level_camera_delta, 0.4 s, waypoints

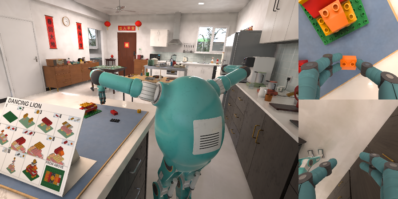R 718 382 1466, 1 100 -1, 95 -1 32, 45, tips 0 -32 146, 12 30 146, -12 31 147. L -380 430 1227, 0 100 -1, -53 0 85, 25, tips 0 22 144, 12 -20 146, -12 -20 146. Base. Camera 502, 1 31 95, 100 -4 0

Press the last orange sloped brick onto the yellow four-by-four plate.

R500500500500500500499t500500500i500500500m500500500 L490474484500552499486t500472487i500521491m500522491 B500500500
